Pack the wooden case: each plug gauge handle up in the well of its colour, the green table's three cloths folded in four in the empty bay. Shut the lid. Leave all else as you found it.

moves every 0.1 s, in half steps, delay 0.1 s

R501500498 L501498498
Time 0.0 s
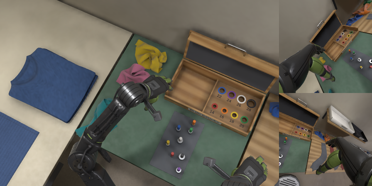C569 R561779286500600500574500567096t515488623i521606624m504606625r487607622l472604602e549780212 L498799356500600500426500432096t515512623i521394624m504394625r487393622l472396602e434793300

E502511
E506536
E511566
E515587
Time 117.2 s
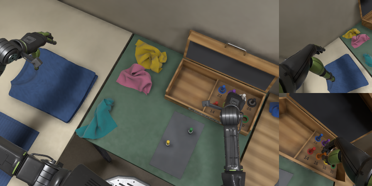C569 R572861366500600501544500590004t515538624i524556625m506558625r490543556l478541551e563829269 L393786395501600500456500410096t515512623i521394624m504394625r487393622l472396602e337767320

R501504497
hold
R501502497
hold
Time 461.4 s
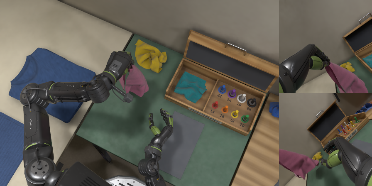C569 R497842353468518593595500532031t515524624i521570625m504570626r487570621l472573609e516862235 L473799390524586544459550424000t513460625i522451625m503450625r487453622l472451609e382803358

hold
hold
hold
hold
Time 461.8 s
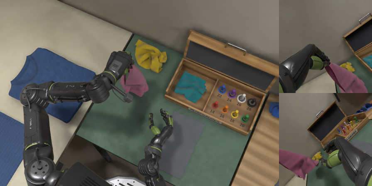C569 R497842353468518593595500532031t515524624i521570625m504570626r487570621l472573609e516862235 L473799390524586544459550424000t513460625i522451625m503450625r487453622l472451609e382803358

hold
hold
hold
hold
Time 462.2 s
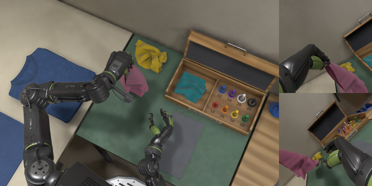C569 R497842353468518593595500532031t515524624i521570625m504570626r487570621l472573609e516862235 L473799390524586544459550424000t513460625i522451625m503450625r487453622l472451609e382803358

hold
hold
hold
hold
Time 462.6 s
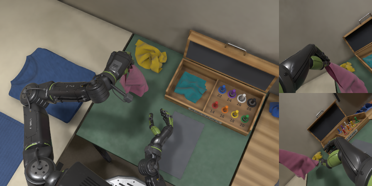C569 R497842353468518593595500532031t515524624i521570625m504570626r487570621l472573609e516862235 L473799390524586544459550424000t513460625i522451625m503450625r487453622l472451609e382803358

hold
hold
hold
hold
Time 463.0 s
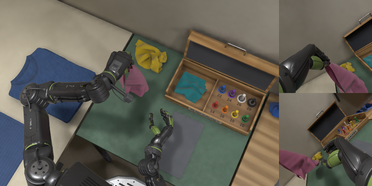C569 R497842353468518593595500532031t515524624i521570625m504570626r487570621l472573609e516862235 L473799390524586544459550424000t513460625i522451625m503450625r487453622l472451609e382803358

hold
hold
hold
hold
